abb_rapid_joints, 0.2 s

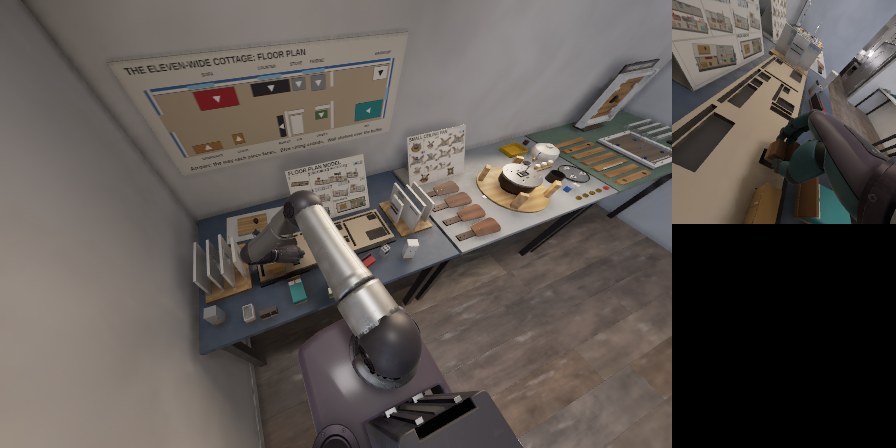R joints -10 84 31 71 99 -80 -12, 557 120 60, 14 -14 -98, 0 -99 14, 24, tips 15 29 124, 24 67 125, 6 67 125, -10 42 56, -22 42 51. Torso joints 881. Base. Camera 14 128 942, 58 -23 -78, -36 -93 0
MoveAbsJ [-10.4,83.9,31.4,71.3,99.1,-79.5,-12.4], vmax, fine, tool0;
g_MoveTo 23.7;
Set_thumb [15.1,28.6,124.0];
Set_index [23.8,67.2,125.3];
Set_middle [6.2,67.4,124.8];
Set_ring [-10.1,42.3,56.2];
Set_little [-21.9,41.9,50.9];
Set_torso [881.0];
Set_base [0.0,0.0,0.0];

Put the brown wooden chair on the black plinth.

MoveAbsJ [-11.1,85.2,30.9,69.9,98.7,-79.7,-12.2], vmax, fine, tool0;
g_MoveTo 9.2;
Set_thumb [19.1,60.9,110.2];
Set_index [21.4,48.5,119.3];
Set_middle [5.1,50.5,118.0];
Set_ring [-10.5,41.8,56.8];
Set_little [-21.6,41.9,50.8];
Set_base [-0.1,0.0,0.0];
